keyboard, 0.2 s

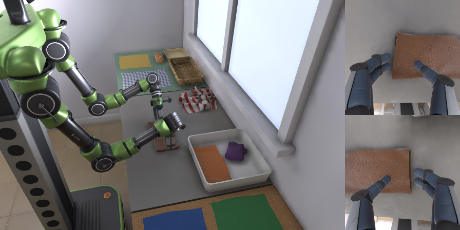R -27 934 1004, -3 99 10, 24 11 -96, 49, tips 0 -34 146, 12 33 147, -12 33 147. L -84 934 1206, 3 99 -10, 30 -10 -95, 50, tips 0 34 145, 12 -33 147, -12 -33 147. Base. Camera 975, 0 60 80, 100 1 0

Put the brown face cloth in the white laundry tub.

R> f11 q1 L> f11 s1 e1
